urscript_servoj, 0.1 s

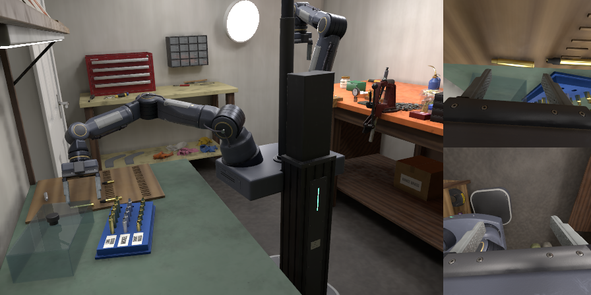R joints 50 -12 38 80 -12 106 -17, 303 -346 408, 0 0 -100, 0 -100 0, 110. L joints 40 67 -93 68 -135 -66 67, 69 750 46, -55 11 -83, -20 -98 0, 84. Torso joints 528. Base. Camera -1065 839 547, 84 -45 -31, -48 -87 -4
servoj([0.8807, -0.2177, 0.6638, 1.3883, -0.2155, 1.8417, -0.2897]) # right
rq_move(0) # right
servoj([0.6984, 1.1686, -1.6227, 1.1859, -2.3557, -1.1530, 1.1658]) # left
rq_move(60) # left
set_torso([0.528])
set_base([0.000, 0.000, 0.0000])

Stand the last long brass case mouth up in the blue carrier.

servoj([0.7030, 1.1689, -1.6217, 1.1745, -2.3551, -1.1573, 1.1692]) # left
set_base([0.000, 0.000, 0.0002])
